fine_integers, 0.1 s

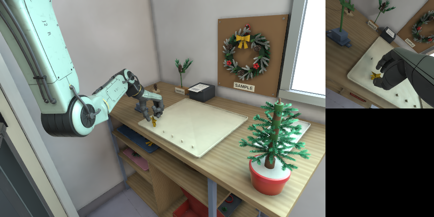R 442 293 64, 0 0 -100, 99 15 0, 30, tips 20 32 149, 31 81 150, 8 81 150, -13 49 80. Camera 73 -480 521, 44 78 -44, 84 -54 -12
44240,29292,6413,20479,23817,18,2981,1980,3182,14884,3081,8088,14973,808,8057,14960,-1334,4850,8000

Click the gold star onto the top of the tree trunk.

44245,29298,5304,20474,23813,41,2071,1977,3646,14884,3081,7701,14974,808,7568,14959,-1333,4849,8031
